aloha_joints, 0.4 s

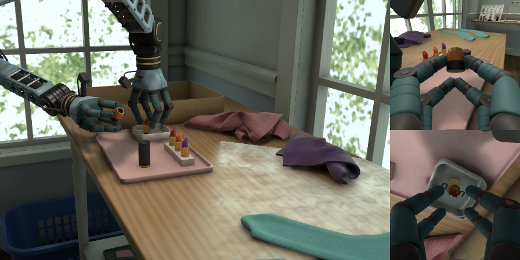R joints -61 145 34 86 -59 53 112, 544 -263 813, 6 3 -100, -15 99 2, 28, tips 19 -22 131, 19 22 131, -19 22 131, -19 -22 131. L joints 52 0 -90 73 -149 -7 -68, 422 -290 837, 19 -98 -7, -98 -19 0, 18, tips 19 18 130, 19 -16 131, -19 -5 130, -19 5 130. Torso joints 604. Camera -101 -1163 1126, 63 72 -29, 75 -66 2
[0.911, 0.005, -1.572, 1.279, -2.596, -0.124, -1.193, 0.16, 0.019, 0.018, 0.130, 0.019, -0.016, 0.131, -0.019, -0.005, 0.130, -0.019, 0.005, 0.130, -1.059, 2.536, 0.595, 1.503, -1.034, 0.932, 1.954, 0.25, 0.019, -0.022, 0.131, 0.019, 0.022, 0.131, -0.019, 0.022, 0.131, -0.019, -0.022, 0.131, 0.604]

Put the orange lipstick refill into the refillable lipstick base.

[0.912, 0.004, -1.572, 1.278, -2.596, -0.124, -1.193, 0.03, 0.019, 0.005, 0.125, 0.018, 0.004, 0.121, -0.019, 0.014, 0.119, -0.019, -0.013, 0.119, -0.974, 2.379, 0.592, 1.487, -1.055, 1.080, 1.817, 0.25, 0.019, -0.023, 0.131, 0.019, 0.022, 0.130, -0.019, 0.022, 0.131, -0.019, -0.022, 0.131, 0.603]
